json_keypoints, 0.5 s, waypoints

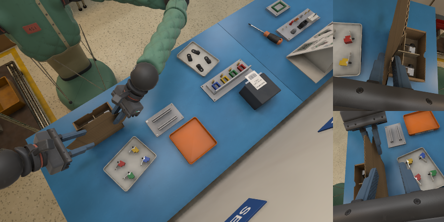R 860 -79 1113, 1 77 -64, 100 -1 0, 40. L 821 28 1035, -1 -71 -71, -100 1 0, 16. Base. Camera 1102 27 1692, -27 24 -93, 61 79 3
{"right": {"points": [859.4, -171.3, 1189.9, 830.3, -78.8, 1113.1, 890.5, -79.4, 1113.1]}, "left": {"points": [822.2, 112.9, 1120.1, 803.2, 28.3, 1035.2, 839.5, 27.9, 1035.2]}, "base": [0.0, 0.0, 0.000]}

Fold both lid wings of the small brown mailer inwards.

{"right": {"points": [845.9, -171.3, 1190.4, 816.8, -78.9, 1113.5, 877.0, -79.5, 1113.5]}, "left": {"points": [823.5, 114.0, 1120.5, 811.1, 29.1, 1035.9, 831.6, 28.7, 1035.8]}, "base": [0.1, -0.6, 0.000]}
